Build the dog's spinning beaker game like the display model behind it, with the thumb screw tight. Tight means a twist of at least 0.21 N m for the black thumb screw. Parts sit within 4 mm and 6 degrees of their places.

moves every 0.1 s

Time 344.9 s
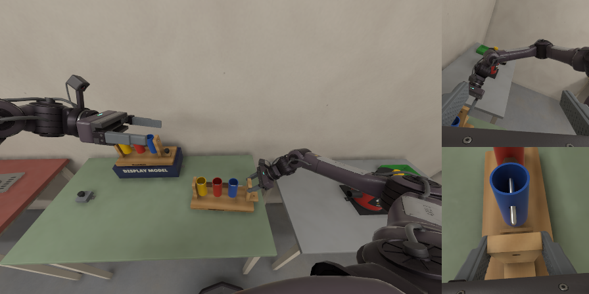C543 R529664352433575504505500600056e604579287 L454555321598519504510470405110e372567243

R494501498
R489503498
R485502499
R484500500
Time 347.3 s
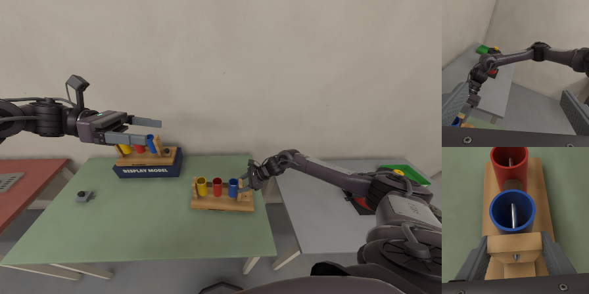C543 R518666353434575504505500600056e600583290 L454555321598519504510470405110e372567243

hold
hold
hold
hold
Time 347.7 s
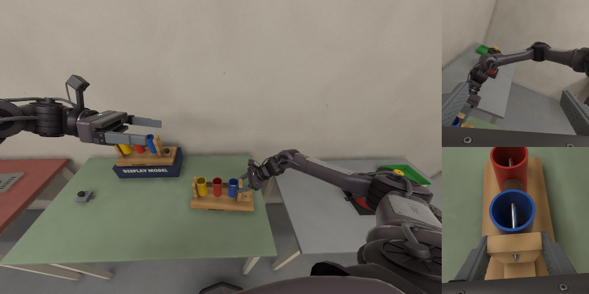C543 R518666353434575504505500600056e600583290 L454555321598519504510470405110e372567243

hold
hold
hold
hold
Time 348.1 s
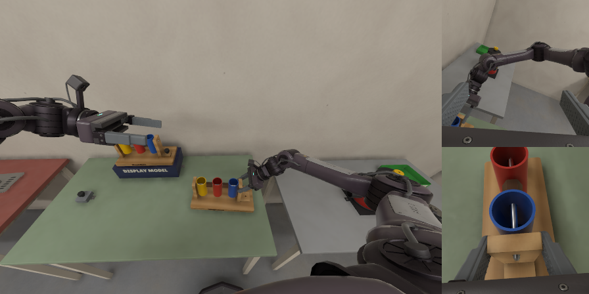C543 R518666353434575504505500600056e600583290 L454555321598519504510470405110e372567243

hold
hold
hold
hold
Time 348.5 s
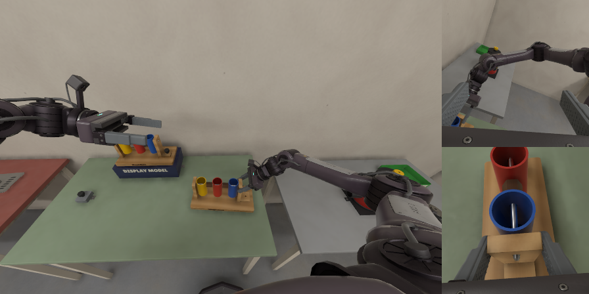C543 R518666353434575504505500600056e600583290 L454555321598519504510470405110e372567243

hold
hold
hold
hold
